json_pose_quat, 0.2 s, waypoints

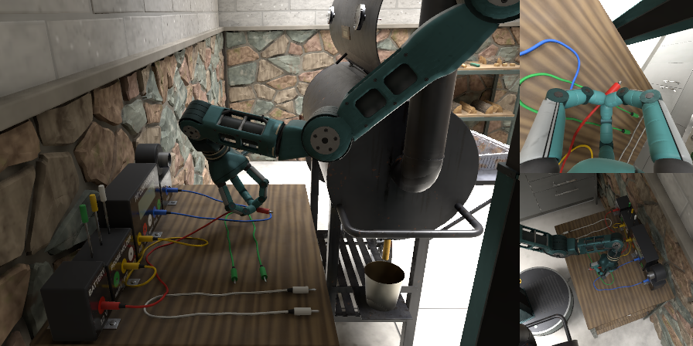R 432 -194 937, -52 26 -81, -8 93 35, 0, tips 0 -10 138, 5 3 135, -9 5 138. Base. Camera 493 626 1354, -8 -93 -37, -100 9 -2
{"arm": {"position": [0.432, -0.194, 0.937], "rotation": [0.261, 0.085, -0.948, -0.162], "gripper": 0.000, "thumb": [0.000, -0.010, 0.138], "index": [0.005, 0.003, 0.135], "middle": [-0.009, 0.005, 0.138]}, "base": [0.000, 0.000, 0.000]}

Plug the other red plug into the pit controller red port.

{"arm": {"position": [0.459, -0.192, 0.948], "rotation": [0.212, -0.045, -0.954, -0.206], "gripper": 0.014, "thumb": [0.000, 0.009, 0.122], "index": [-0.015, -0.008, 0.115], "middle": [0.015, -0.009, 0.113]}}
